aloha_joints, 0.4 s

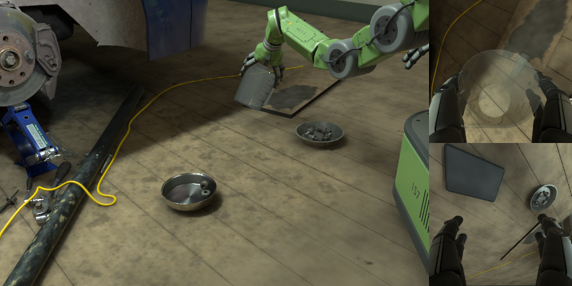R joints -33 -1 44 90 115 154 59, 468 58 277, 26 17 -95, -2 98 18, 126, tips 18 -74 147, 18 74 147, -18 74 147, -18 -74 147. L joints 33 37 5 61 29 -84 71, 665 548 184, 50 22 -84, -9 -95 -31, 114, tips 18 67 148, 18 -63 149, -18 -65 149, -18 57 152. Torso joints 12. Camera -793 556 698, 88 10 -47, 9 -99 -5
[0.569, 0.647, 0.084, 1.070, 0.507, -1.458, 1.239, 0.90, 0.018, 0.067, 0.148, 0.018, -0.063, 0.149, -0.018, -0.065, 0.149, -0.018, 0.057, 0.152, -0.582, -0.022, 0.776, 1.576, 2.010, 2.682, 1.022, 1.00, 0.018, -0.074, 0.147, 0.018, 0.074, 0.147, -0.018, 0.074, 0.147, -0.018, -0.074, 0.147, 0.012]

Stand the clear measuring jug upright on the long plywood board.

[0.478, 0.662, 0.025, 0.994, 0.547, -1.026, 1.429, 0.79, 0.017, 0.048, 0.151, 0.019, -0.026, 0.152, -0.017, -0.037, 0.152, -0.018, 0.019, 0.152, -0.582, -0.023, 0.777, 1.577, 2.010, 2.682, 1.022, 1.00, 0.018, -0.074, 0.147, 0.018, 0.074, 0.147, -0.018, 0.074, 0.147, -0.018, -0.074, 0.147, 0.012]
